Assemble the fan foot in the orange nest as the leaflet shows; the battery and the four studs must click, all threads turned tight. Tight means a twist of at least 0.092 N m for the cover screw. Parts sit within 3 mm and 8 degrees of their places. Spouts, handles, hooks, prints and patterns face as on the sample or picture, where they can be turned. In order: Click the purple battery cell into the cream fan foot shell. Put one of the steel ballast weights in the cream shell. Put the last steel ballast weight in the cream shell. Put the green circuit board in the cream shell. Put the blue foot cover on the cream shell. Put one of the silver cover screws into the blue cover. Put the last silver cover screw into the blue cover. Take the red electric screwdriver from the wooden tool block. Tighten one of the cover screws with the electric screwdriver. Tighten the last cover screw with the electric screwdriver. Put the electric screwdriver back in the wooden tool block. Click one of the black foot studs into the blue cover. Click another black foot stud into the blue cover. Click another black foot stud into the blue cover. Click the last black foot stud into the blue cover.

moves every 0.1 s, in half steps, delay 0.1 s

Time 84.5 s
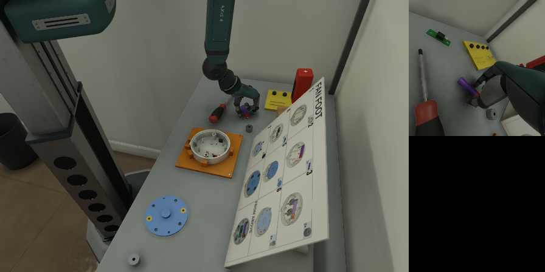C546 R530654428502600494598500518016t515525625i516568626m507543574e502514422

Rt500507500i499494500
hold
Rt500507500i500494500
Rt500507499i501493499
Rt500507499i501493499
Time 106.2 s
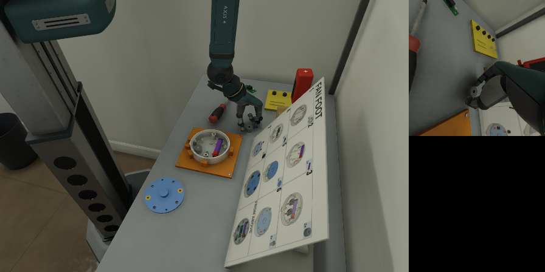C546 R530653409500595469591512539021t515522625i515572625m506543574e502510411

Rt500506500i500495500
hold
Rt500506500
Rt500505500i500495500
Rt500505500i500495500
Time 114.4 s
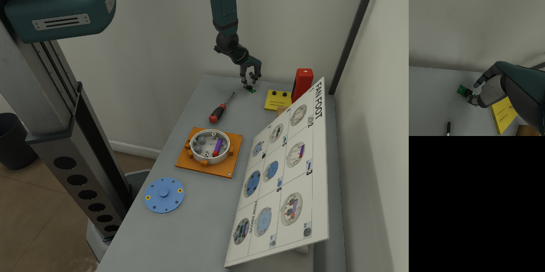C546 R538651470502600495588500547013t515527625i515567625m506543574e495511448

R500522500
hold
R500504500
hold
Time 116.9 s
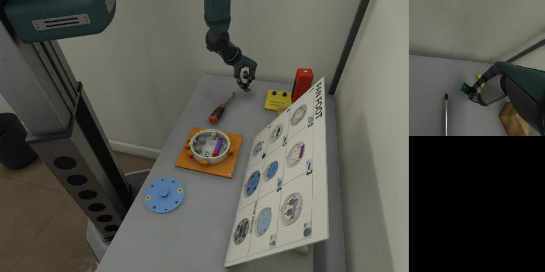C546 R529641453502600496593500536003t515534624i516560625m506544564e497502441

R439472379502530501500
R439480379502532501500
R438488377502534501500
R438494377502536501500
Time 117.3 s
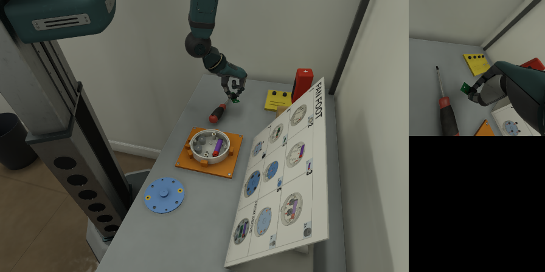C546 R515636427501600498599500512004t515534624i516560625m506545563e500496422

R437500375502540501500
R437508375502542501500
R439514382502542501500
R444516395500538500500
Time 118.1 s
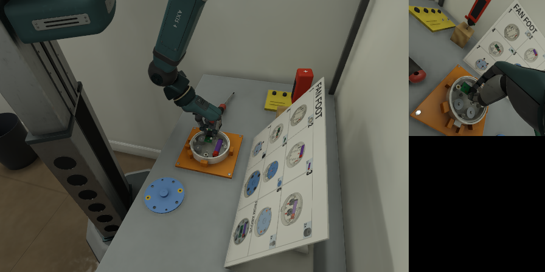C546 R495641388500600501593500464004t515534624i516560625m506545563e497506383

R495530491
hold
R500504497500500500500
R500500497
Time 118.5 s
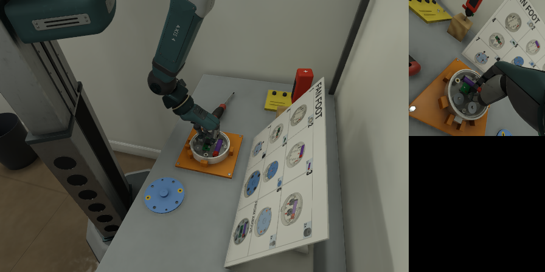C546 R494645387500600501593500463004t515534624i516560625m506545563e497511382

hold
hold
hold
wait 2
R502510501500500497500
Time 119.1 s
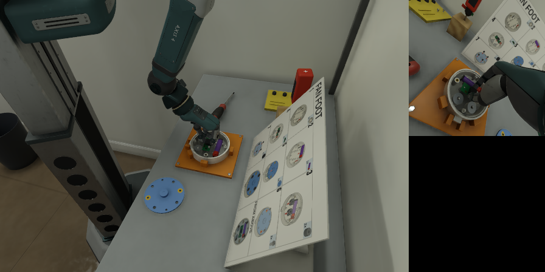C546 R494645387500600501593500463004t515534624i516560625m506545563e497510382

R502520501
R502522501
R502516501t501507498i501492497
Rt500502499i500497499
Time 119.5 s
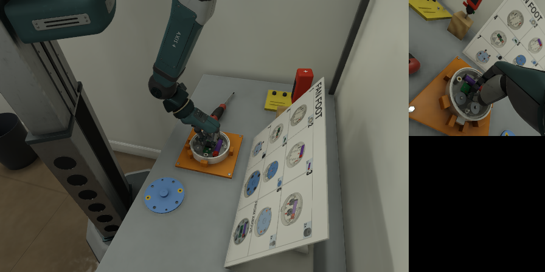C546 R495649387501600500593499463004t515534624i516560625m506545563e497514382

R499504502t500499500i500501500
Rt500497500i500503500
hold
hold
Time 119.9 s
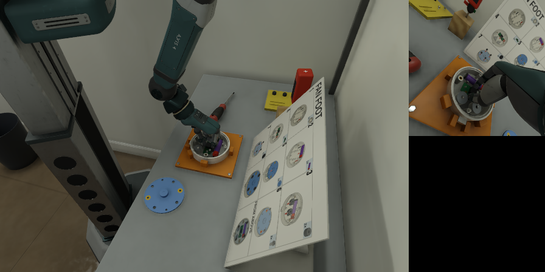C546 R494650387501600501593499463007t515531624i516562625m506545563e497515382

Rt501500500
Rt500501500i500502500
R498498499
hold
R500500500
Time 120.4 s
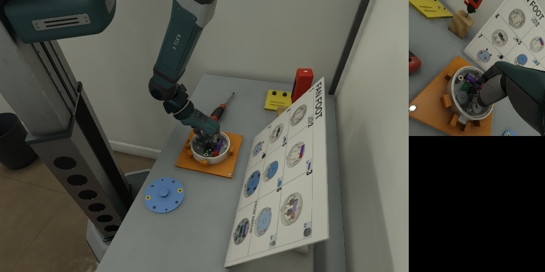C546 R494650387501600501593499463008t515531624i516563625m506545563e497515382

hold
Ri500500501
R500500500
hold
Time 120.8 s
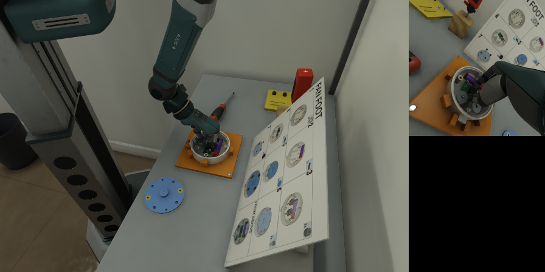C546 R494650387501600501593499463008t515531624i516563625m506545563e497515382

Ri499500500
R500498500
R500484500
R500470500
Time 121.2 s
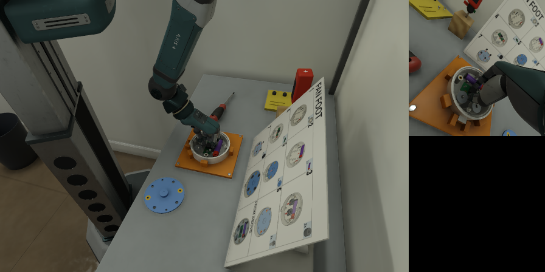C546 R494649387501600501593499463008t515531624i515563626m506545563e497514382

R500464500t500499500m500500502
R500468500m500499507
R500480500m500500506
Rt500499500m500500503
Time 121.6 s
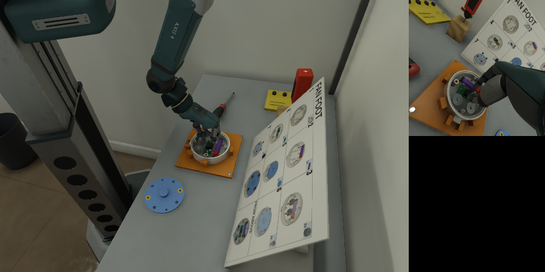C546 R494642387501600500593499463008t515531624i515564626m506544567e497508382

Rm500498504
Rm500498504
Ri500500499m500500502
Rt500495501i500506501
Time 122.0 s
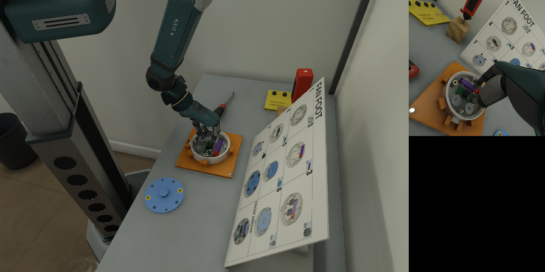C546 R494642387501600501593499463008t515530624i515564626m507542571e497508382

Rt499483503i499520502m500502500
Rt500469502i499531501m500500502
Rt500465498i500533497m500500502
Rt501473496i501524496m500500503
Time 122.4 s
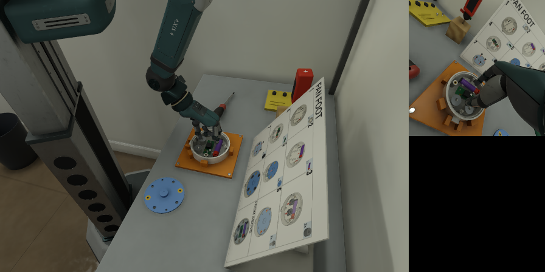C546 R494642387501600501593499463043t515508627i514588628m507544572e497508382

hold
hold
hold
R500484500t500505501i500490502
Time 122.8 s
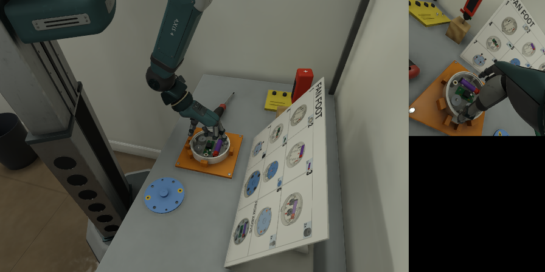C546 R494642387501600501593499463071t515488623i515606624m507544574e497508382

R495470496500504500500t500511501i500483500
R479470475504518498500t500514501i500484498
R458482450507534495500t500512498i500488491
R442500429510550490500t500511492i501488483
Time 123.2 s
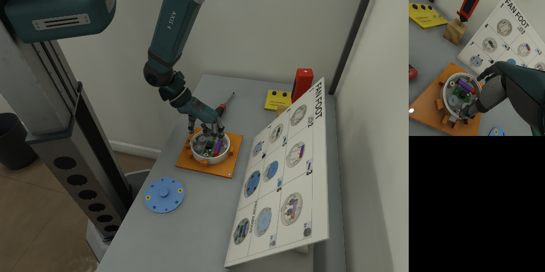C546 R492637384502600502589499455051t516500624i515588623m507544574e494504376

R431514417512560489500t500513484i501490486
R426524413512564489500t500510485i501491492
R423526411510564488500t501511489i501492498
R422528412509564486500t501510495i501494499
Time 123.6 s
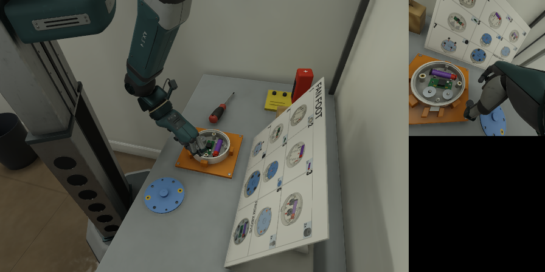C546 R479640368512599508563499423029t516515609i516575608m507544574e480511355

R423530414509564486500t500502500i500499499
R431532423507556488500t500501499i501496499m500500498
R441530433503546490500t500502499i500499500m499500500
R457528454502530494500t500503499
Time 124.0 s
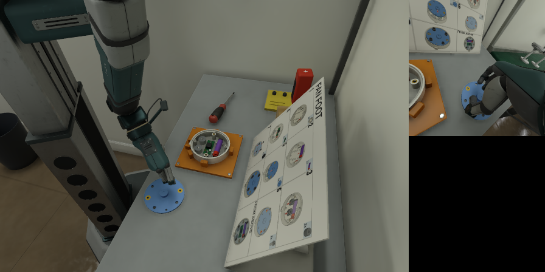C546 R467645354523597507530500404022t516520607i517571607m507544574e466517343

R473524473500518497500t500503500m500500501
R487516487t500501500i500498500m501500500
R495506493500502500500t501501500i500500501
hold
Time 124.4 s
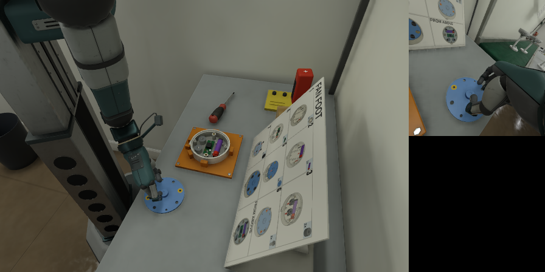C546 R461650347527596504515500401017t517524606i517569607m507544574e458522338

R497498500500500500500i500501500
R499498502m499500500
R500500500
hold
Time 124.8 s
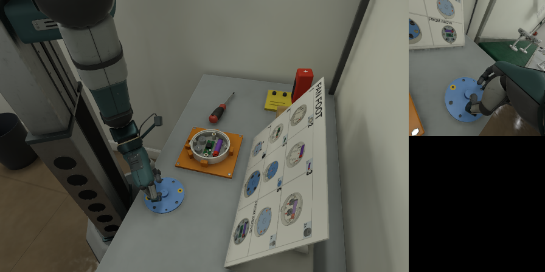C546 R461650347527596504514500401017t517524606i517569608m507544574e457521338

hold
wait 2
R506508502
R509518505500500497500
R507526504
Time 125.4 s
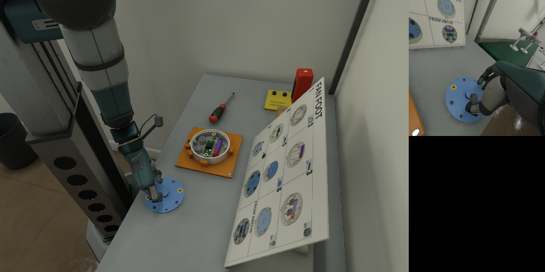C546 R462652347528596504515500401017t517524606i517569608m506544574e458523339

R504528501
R502528501
R500522500
R500514500
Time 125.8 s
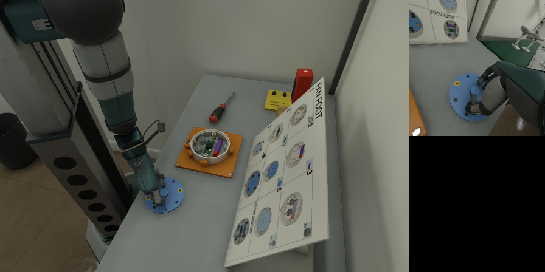C546 R462657348529596504515500401017t517524606i517569608m506544574e458529340

hold
hold
Rt500505500i500495500
hold
Ri500495500
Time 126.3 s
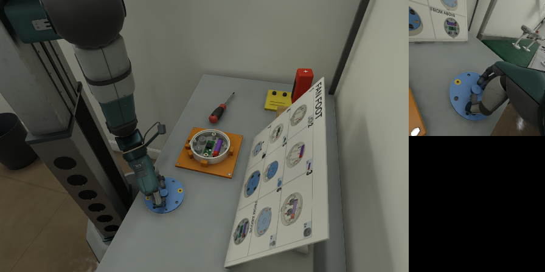C546 R462658347529596504515500401016t517525606i517569608m506544574e458529340

Ri501495500
Rt500502500i501495500
Rt500498499i500499499
Rt500502499i500497498m500500498
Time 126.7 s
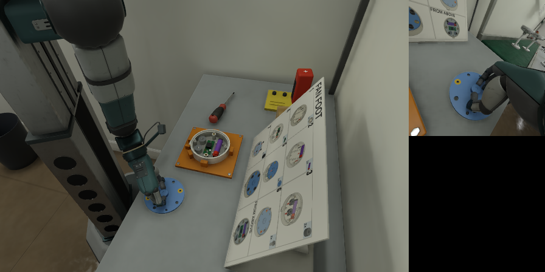C546 R462658347529596504515500401010t517528607i518563608m506544574e458529340

Rt500506497i501494496m500500497
Rt500507498i501493497
Rt501508497i502491497m500500497
Rt501508497m500500497
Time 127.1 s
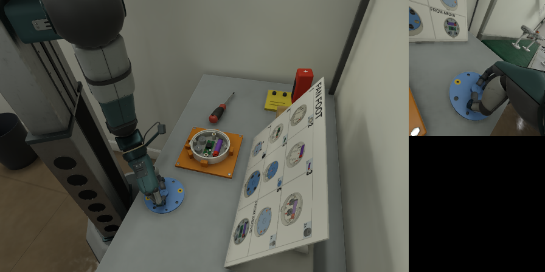C546 R462658347529596504515500401009t518529606i518563608m506544571e458529340

Rm500500497
Ri501491496m501500497
hold
R500500500501494506500m500500497
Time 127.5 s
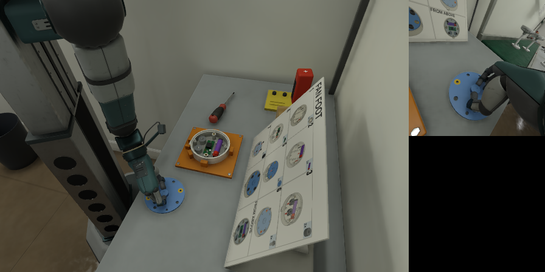C546 R462658347529596504515500401009t518529607i518563608m506544567e458529340

R502500501498484512500
R503500500495472519500m500500497
R503498500492464525500t499505497i501493497
R503498500491460526500t499503498i501495498m500501498
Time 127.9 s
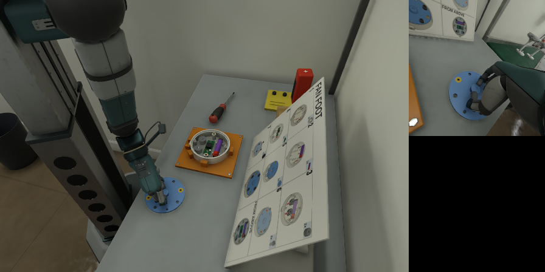C546 R462658347518598504528499404009t519529607i518563608m506544564e459527340

R503498500491462526500
R503500500492470519500
R502500501495480512500t499502499i500496499
R502500501498490506500t500501500i500499500
